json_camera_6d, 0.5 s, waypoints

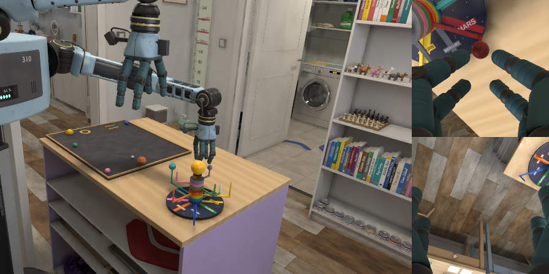R -137 -91 725, -9 93 35, 30 -31 90, 112, tips 19 -66 131, 19 66 131, -19 66 131, -19 -66 131. L -10 76 1192, -9 93 35, -29 -36 89, 20, tips 18 19 131, 19 -18 131, -19 -18 131, -19 18 131. Base. Camera 1400, 9 -93 -35
{"right": {"position": [-0.137, -0.091, 0.725], "rotation": [-0.951, -0.186, 0.248, 0.296, -0.310, 0.904], "gripper": 0.112, "thumb": [0.019, -0.066, 0.131], "index": [0.019, 0.066, 0.131], "middle": [-0.019, 0.066, 0.131], "ring": [-0.019, -0.066, 0.131]}, "left": {"position": [-0.010, 0.076, 1.192], "rotation": [-0.954, 0.020, -0.300, -0.287, -0.362, 0.887], "gripper": 0.020, "thumb": [0.018, 0.019, 0.131], "index": [0.019, -0.018, 0.131], "middle": [-0.019, -0.018, 0.131], "ring": [-0.019, 0.018, 0.131]}, "base": [0.000, 0.000, 0.000]}

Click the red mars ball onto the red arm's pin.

{"right": {"position": [-0.135, -0.089, 0.725], "rotation": [-0.951, -0.186, 0.248, 0.296, -0.310, 0.903], "gripper": 0.112, "thumb": [0.019, -0.066, 0.131], "index": [0.019, 0.066, 0.131], "middle": [-0.019, 0.066, 0.131], "ring": [-0.019, -0.066, 0.131]}, "left": {"position": [-0.012, 0.090, 1.197], "rotation": [-0.954, 0.017, -0.298, -0.283, -0.366, 0.886], "gripper": 0.022, "thumb": [0.018, 0.019, 0.131], "index": [0.019, -0.019, 0.131], "middle": [-0.019, -0.020, 0.131], "ring": [-0.019, 0.020, 0.131]}, "base": [0.001, 0.000, 0.000]}
